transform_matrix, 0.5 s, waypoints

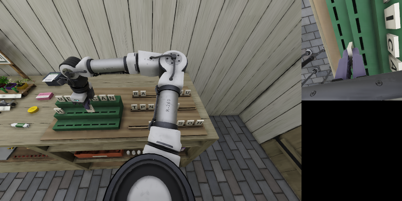R 606 316 170, -1 19 -98, 100 1 -1, 6. Base. Camera 249 -3 595, 67 -2 -74, -3 -100 0
matrix: -0.006 1.000 -0.012 0.606 0.981 0.008 0.192 0.316 0.192 -0.011 -0.981 0.170; gripper: 0.006
base: 0.000 0.000 0.000

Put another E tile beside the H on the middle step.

matrix: -0.007 1.000 -0.004 0.626 0.981 0.008 0.192 0.439 0.192 -0.002 -0.981 0.169; gripper: 0.000
